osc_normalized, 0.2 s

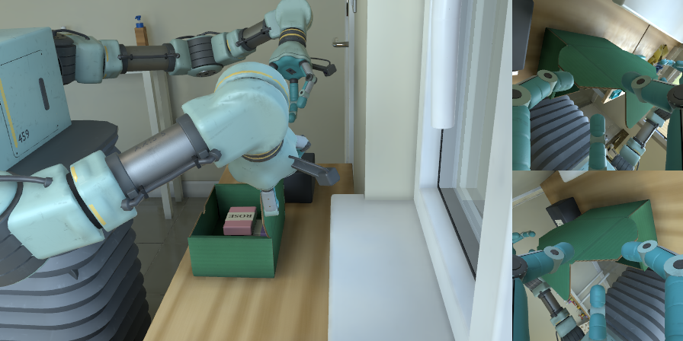R 564 -170 1002, -4 74 -67, -79 -43 -43, 55, tips 0 -35 146, 31 18 147, -31 18 147. L 560 179 1003, -3 -74 -67, 80 -42 43, 55, tips 0 36 147, 31 -18 147, -31 -18 147. Base. Camera 664 -863 1319, -16 90 -40, 99 14 -7

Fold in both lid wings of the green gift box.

[0.006, 0.120, -0.114, -0.002, 0.016, -0.015, 0.23, 0.000, 0.000, 0.000, 0.000, 0.000, 0.000, 0.000, 0.000, 0.000, 0.006, -0.120, -0.109, 0.000, 0.015, 0.013, 0.22, 0.000, 0.000, 0.000, 0.000, 0.000, 0.000, 0.000, 0.000, 0.000, 0.000, 0.000, 0.000]
